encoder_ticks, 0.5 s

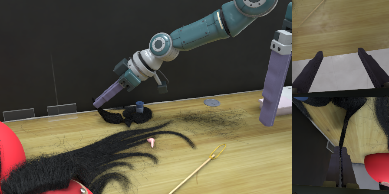R joints 27 11 40 34 18 -19 -41, 449 -433 62, 67 -29 -68, 34 94 -6, 3. L joints 63 15 -82 111 -113 96 -1, 244 2 231, -2 -6 -100, -100 5 2, 80. Torso joints 668. Camera 536 273 414, -26 -86 -43, -96 29 1
2358,2177,2505,2440,2255,1834,1582,3,2761,2220,1118,3313,757,3141,2040,80,668

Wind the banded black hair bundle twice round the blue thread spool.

2338,2136,2767,2502,2362,1817,1870,0,2762,2220,1118,3312,758,3142,2040,80,668
